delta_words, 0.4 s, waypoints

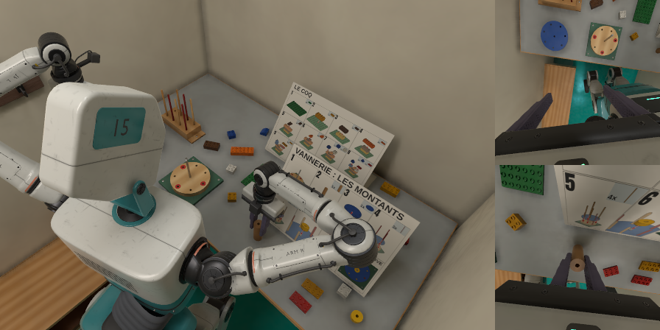R 35 967 531, -8 99 -9, 75 0 -66, 30. L -450 678 697, 0 100 0, 89 0 -45, 128. Base. Camera 1812, 0 77 64, 100 0 0

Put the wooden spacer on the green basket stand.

R left 7 up 55 away 6 cw 1 close 6 L right 12 down 24 away 5 tipnear 8 cw 4 tipright 14 close 40 B500500500
